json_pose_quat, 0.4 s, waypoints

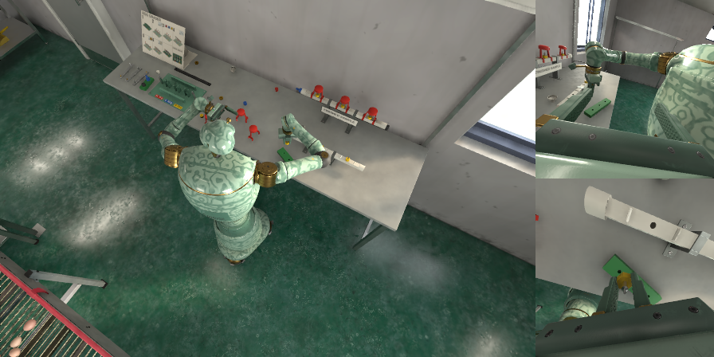R 428 -276 970, -1 0 -100, 26 -96 0, 22. L 380 54 1160, -30 -95 -7, -95 30 5, 110. Base. Camera -506 -406 2437, 41 12 -91, 23 -97 -2
{"right": {"position": [0.428, -0.276, 0.970], "rotation": [0.000, -0.991, -0.133, 0.003], "gripper": 0.022}, "left": {"position": [0.380, 0.054, 1.160], "rotation": [0.560, 0.448, -0.578, 0.389], "gripper": 0.110}, "base": [0.000, 0.000, 0.000]}

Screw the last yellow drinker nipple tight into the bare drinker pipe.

{"right": {"position": [0.477, -0.301, 0.996], "rotation": [0.000, -0.845, -0.535, 0.006], "gripper": 0.019}, "base": [0.000, -0.001, 0.000]}
